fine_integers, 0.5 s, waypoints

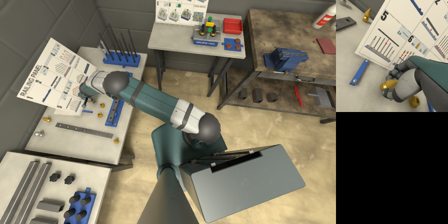R 521 573 30, 0 0 -100, 64 76 0, 19, tips 15 28 124, 24 62 126, 6 62 125. Base. Camera -6 158 814, 35 -10 -93, -28 -96 0
52135,57256,2994,-10778,-29481,52,1922,1549,2776,12433,2373,6169,12552,629,6227,12521,0,0,0

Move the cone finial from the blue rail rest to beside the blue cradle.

52041,57241,3043,-10953,-29471,-47,0,1505,3395,12370,2305,5621,12501,635,5728,12486,-19,0,-2
